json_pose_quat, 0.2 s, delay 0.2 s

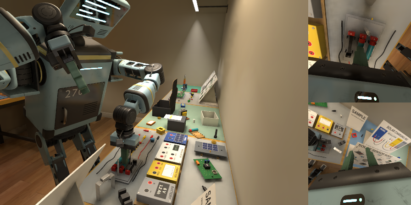R 466 -251 403, 62 1 -79, 63 -61 49, 36. L 425 -46 47, -1 1 -100, -96 -29 0, 0. Base. Camera 870 -528 505, -52 81 -29, 83 55 5
{"right": {"position": [0.466, -0.251, 0.403], "rotation": [0.141, 0.848, 0.418, 0.295], "gripper": 0.036}, "left": {"position": [0.425, -0.046, 0.047], "rotation": [0.000, -0.802, 0.597, 0.004], "gripper": 0.000}, "base": [0.000, 0.000, 0.000]}

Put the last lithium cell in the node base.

{"right": {"position": [0.465, -0.251, 0.404], "rotation": [0.141, 0.847, 0.418, 0.295]}, "left": {"position": [0.425, -0.046, 0.055], "rotation": [0.001, -0.802, 0.597, 0.002]}}
